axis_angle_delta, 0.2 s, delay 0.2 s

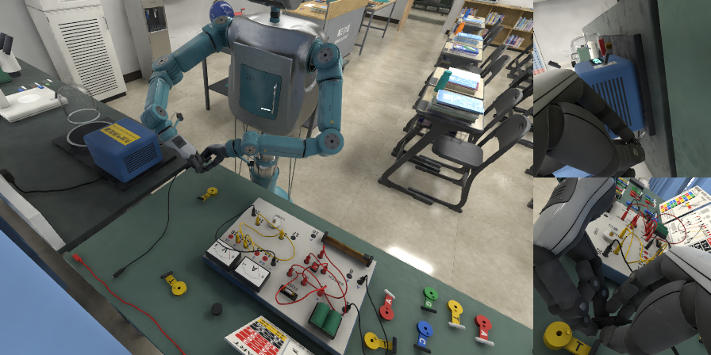R 509 -11 145, -17 16 -97, 17 98 13, 14, tips 15 33 124, 23 62 126, 7 62 126. L 490 -6 129, 77 -28 -57, 34 94 0, 1, tips 17 -35 124, 16 -58 126, 7 -44 67. Base. Camera 1007 557 793, -64 -35 -68, -54 84 8

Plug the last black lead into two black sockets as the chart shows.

right position: -0.1 -0.1 -0.1; rotation: -0.64 0.53 0.56 0.2; gripper: 0.0; thumb: 0.0 0.3 -0.1; index: 0.0 -0.6 -0.2; middle: 0.0 -0.5 -0.1
left position: 0.1 0.0 0.1; rotation: -0.09 -0.99 0.06 0.1; thumb: -0.1 -0.6 -0.2; index: 0.1 0.8 -0.2; middle: 0.0 0.0 0.0
base: 0.0 0.0 0.0
